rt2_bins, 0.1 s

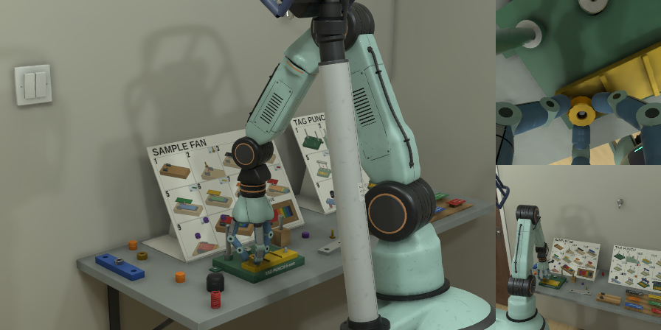R 306 69 51, 0 0 -100, -85 -52 0, 24, tips 0 -17 145, 19 12 147, -16 13 146. Base. Camera -838 1209 685, 69 -68 -25, -70 -71 0

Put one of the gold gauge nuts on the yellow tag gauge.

0 128 128 130 128 128 169 202 128 128 128 128 128 128 128 128 128 128 128 128
